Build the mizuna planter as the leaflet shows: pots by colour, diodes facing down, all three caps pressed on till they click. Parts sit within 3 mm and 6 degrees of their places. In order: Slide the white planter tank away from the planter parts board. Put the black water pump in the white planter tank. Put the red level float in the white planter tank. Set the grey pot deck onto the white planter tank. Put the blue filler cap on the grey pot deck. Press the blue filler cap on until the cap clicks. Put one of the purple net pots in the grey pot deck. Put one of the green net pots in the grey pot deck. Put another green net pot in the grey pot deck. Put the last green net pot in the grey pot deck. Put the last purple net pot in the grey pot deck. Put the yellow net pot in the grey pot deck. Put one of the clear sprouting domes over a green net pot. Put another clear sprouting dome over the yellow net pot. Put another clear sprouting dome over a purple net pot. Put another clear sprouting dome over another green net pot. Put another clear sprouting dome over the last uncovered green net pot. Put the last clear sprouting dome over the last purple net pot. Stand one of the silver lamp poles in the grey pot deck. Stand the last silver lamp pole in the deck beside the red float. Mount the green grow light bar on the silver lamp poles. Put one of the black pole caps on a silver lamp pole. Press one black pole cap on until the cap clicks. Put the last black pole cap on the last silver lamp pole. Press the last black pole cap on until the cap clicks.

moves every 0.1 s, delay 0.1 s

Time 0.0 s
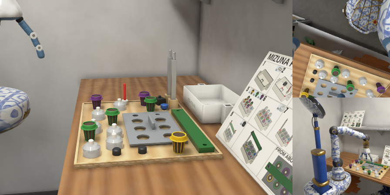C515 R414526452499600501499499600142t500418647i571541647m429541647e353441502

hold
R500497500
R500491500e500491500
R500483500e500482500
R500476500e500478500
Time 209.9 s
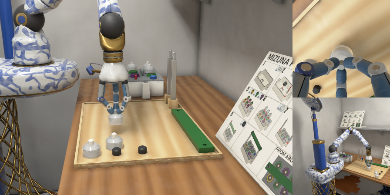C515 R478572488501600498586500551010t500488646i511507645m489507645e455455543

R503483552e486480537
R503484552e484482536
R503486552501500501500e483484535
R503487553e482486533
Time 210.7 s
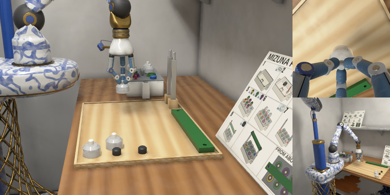C515 R480559532501600498586500551009t500488646i511507645m489507645e440439573

R503489553e479494524
R503490553e479495523
R503490553e480496521
R503490553e482498520
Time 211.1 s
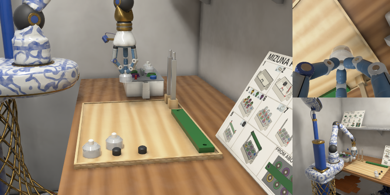C515 R481555555500600498586501550009t500488646i511507645m489507645e431436584

R503491553502499501500e483500519
R503492553e485502518
R503493553e486502518
R503493553e488503518
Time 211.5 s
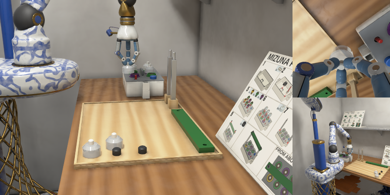C515 R483551578499600499586501551009t500488646i511507645m489507645e423436593

R503493553e490505518
R503494554e491507519
R503496554e493509520
R503498553e496512520
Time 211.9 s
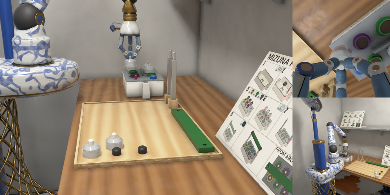C515 R484548601499600499586501551009t500488646i511507645m489507645e418438601

R503499553501500501500e497513520
R503501547e499514518
R502504539e500513516
R502507527
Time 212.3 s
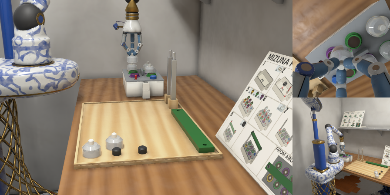C515 R485548622498600499586502551009t500488646i511507645m489507645e417444610

R501510517
R501508509
R500504503
hold
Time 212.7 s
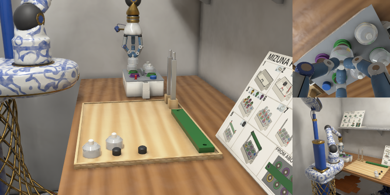C515 R486552629498600499586502551009t500488646i511507645m489507645e418448615

hold
hold
R501505500
R501510500499500499500
R501514500t499508496i492496496
